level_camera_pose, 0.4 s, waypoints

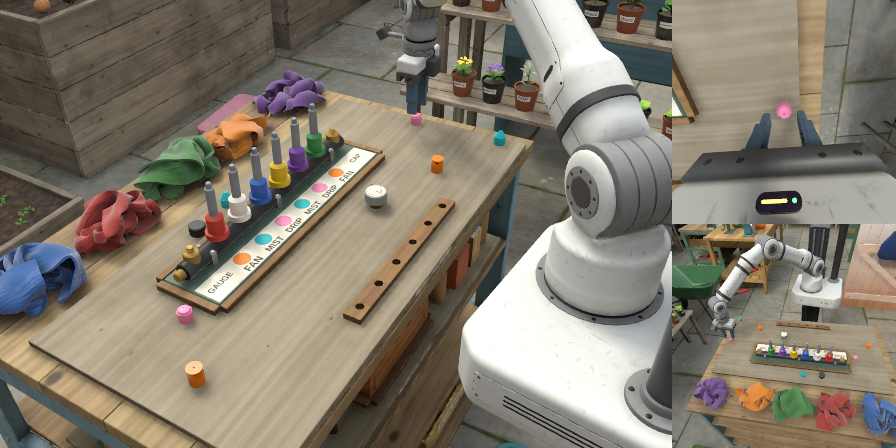R 150 691 1332, 0 100 0, 53 0 85, 37. Base. Camera 752, -2 61 80, 100 4 0
R538673583500600500553500585037 B500500500

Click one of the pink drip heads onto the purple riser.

R538681583500600500553500585037
